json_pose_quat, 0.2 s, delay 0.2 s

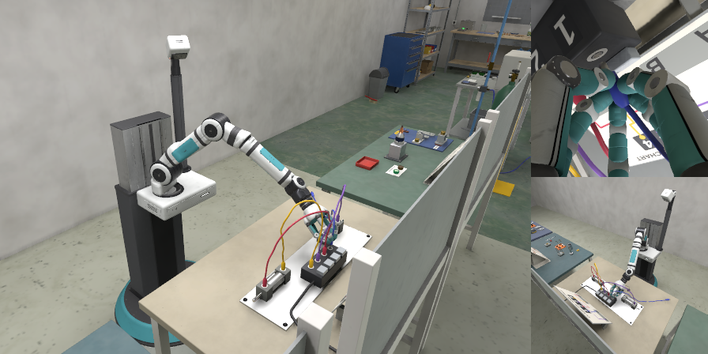R 835 184 104, 82 -13 -56, 55 -8 83, 17, tips 0 -20 144, 11 -4 146, 10 10 146, -11 11 145, -13 -5 147. Base. Camera 1399 -951 1009, -55 69 -46, 77 64 3
{"arm": {"position": [0.835, 0.184, 0.104], "rotation": [0.357, 0.669, 0.576, 0.306], "gripper": 0.017, "thumb": [0.000, -0.020, 0.144], "index": [0.011, -0.004, 0.146], "middle": [0.010, 0.010, 0.146], "ring": [-0.011, 0.011, 0.145], "little": [-0.013, -0.005, 0.147]}, "base": [0.000, 0.000, 0.000]}

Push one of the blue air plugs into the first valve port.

{"arm": {"position": [0.834, 0.184, 0.094], "rotation": [0.357, 0.669, 0.575, 0.307], "gripper": 0.002, "thumb": [0.000, -0.006, 0.136], "index": [-0.013, 0.004, 0.127], "middle": [-0.007, -0.010, 0.128], "ring": [0.005, -0.007, 0.129], "little": [0.015, 0.005, 0.126]}}
